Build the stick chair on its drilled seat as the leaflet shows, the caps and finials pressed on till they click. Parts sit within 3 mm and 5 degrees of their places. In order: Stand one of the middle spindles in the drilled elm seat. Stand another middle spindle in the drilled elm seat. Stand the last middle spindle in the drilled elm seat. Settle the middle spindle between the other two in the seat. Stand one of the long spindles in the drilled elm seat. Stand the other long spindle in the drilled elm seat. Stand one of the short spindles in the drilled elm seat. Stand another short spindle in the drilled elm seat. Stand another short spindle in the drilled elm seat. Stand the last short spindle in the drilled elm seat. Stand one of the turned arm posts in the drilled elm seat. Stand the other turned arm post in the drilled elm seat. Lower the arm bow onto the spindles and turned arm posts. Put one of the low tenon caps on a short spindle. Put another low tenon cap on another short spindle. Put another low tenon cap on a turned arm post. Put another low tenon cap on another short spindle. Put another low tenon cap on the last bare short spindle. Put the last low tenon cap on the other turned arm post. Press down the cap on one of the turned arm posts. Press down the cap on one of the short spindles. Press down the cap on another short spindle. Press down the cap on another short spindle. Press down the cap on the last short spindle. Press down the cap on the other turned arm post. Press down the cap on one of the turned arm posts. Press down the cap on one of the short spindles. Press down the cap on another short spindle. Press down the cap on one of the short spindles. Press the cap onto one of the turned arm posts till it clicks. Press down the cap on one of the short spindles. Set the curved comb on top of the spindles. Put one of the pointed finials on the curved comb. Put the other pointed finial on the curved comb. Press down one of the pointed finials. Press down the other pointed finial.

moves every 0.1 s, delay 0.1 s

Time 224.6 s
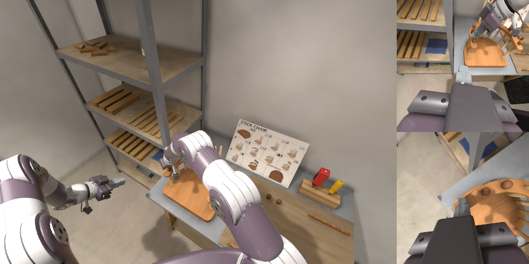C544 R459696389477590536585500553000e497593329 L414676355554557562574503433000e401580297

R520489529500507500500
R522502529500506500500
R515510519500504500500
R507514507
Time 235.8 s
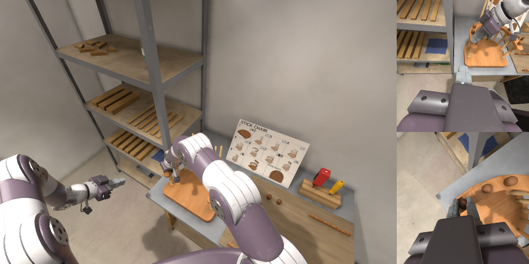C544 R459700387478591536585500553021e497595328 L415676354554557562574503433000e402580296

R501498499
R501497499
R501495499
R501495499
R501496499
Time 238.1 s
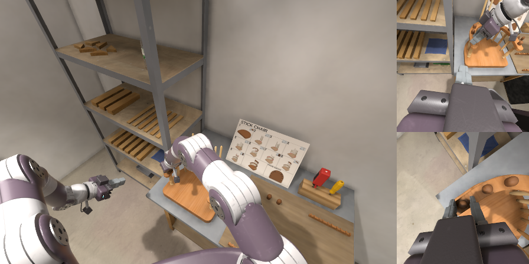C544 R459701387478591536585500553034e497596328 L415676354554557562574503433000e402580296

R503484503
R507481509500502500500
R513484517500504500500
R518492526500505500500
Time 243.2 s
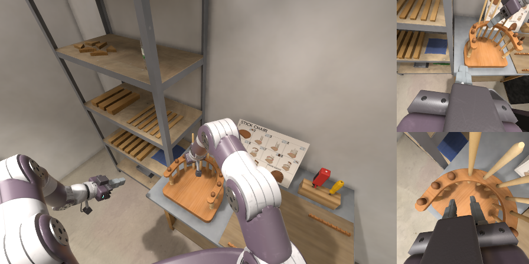C544 R494692391486590541595500532034e513583330 L414676354554557562574503433000e401580296

R549500482499509500500
R550500482500509500500
R550501483500510499500
R548503483499510499500
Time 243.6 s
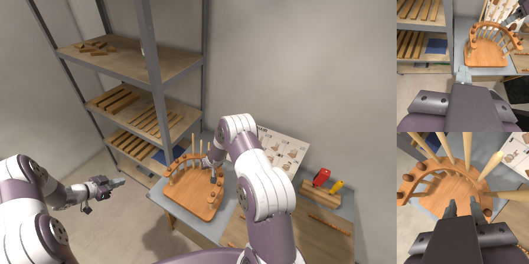C544 R514692383492590542598501518034e524578329 L414676354554557562574503433000e401580296

R538509486499508499500
R527516490500506500500
R514517495500504500500
R505514497
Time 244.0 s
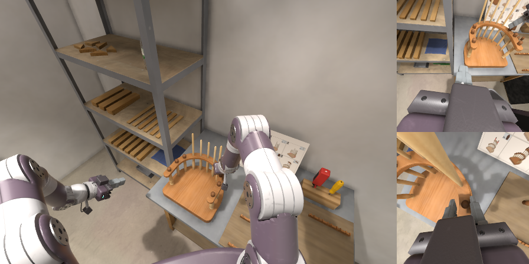C544 R528697378496591542600501508034e532579330 L414676354554557562574503433000e401580296

R501507498
hold
hold
hold
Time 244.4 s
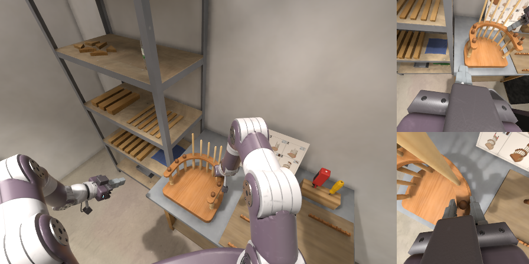C544 R529700377497591542600500507034e532582331 L414676354554557562574503433000e401580296

hold
R500500500
hold
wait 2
R500499499500500500466
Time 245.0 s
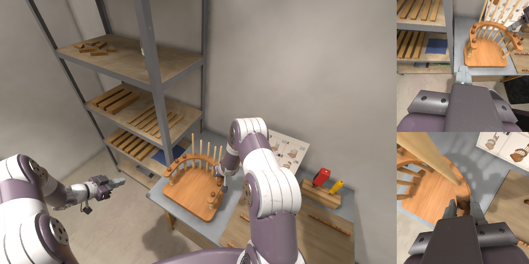C544 R528700378497591542600500507034e532582331 L414676354554557562574503433000e401580296

hold
hold
hold
R501498499
R501497499
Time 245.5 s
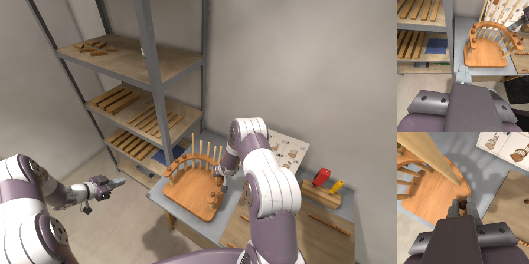C544 R528700378497591542600500507021e532582331 L414676354554557562574503433000e401580296

R501495499
R500494499501500500500
hold
R501498499
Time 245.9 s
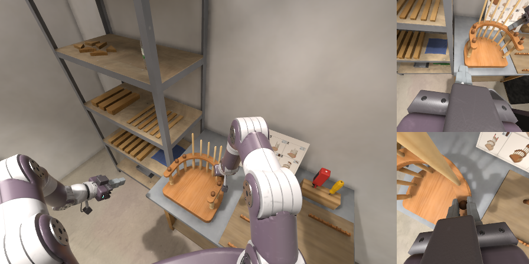C544 R528699377497591542600500507021e532581330 L414676354554557562574503433000e401580296

R501498499
hold
hold
hold
R501500499
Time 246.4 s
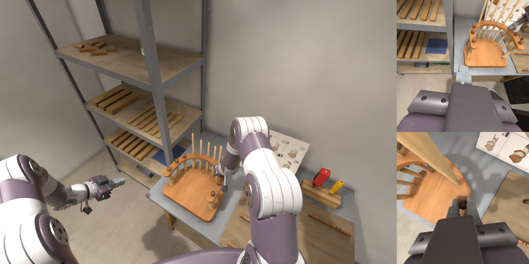C544 R528699377497591542600500507021e532581330 L414676354554557562574503433000e401580296

R501502499
R500503499
R500503499
hold
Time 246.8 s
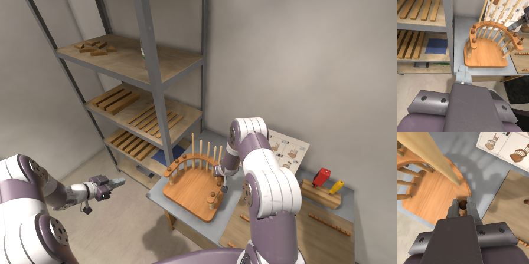C544 R528700377497591542600500507021e532582331 L414676354554557562574503433000e401580296

hold
R501500499
hold
R501501499500500500513
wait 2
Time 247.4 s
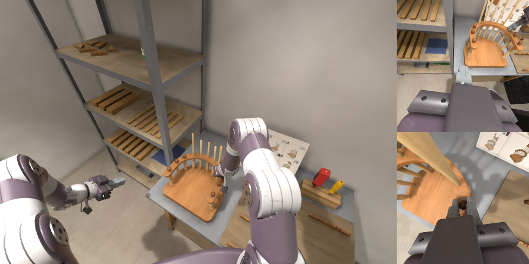C544 R528700378497590543600500507026e532582331 L414676354554557562574503433000e401580296

hold
R500497499
R500490499
R500484499
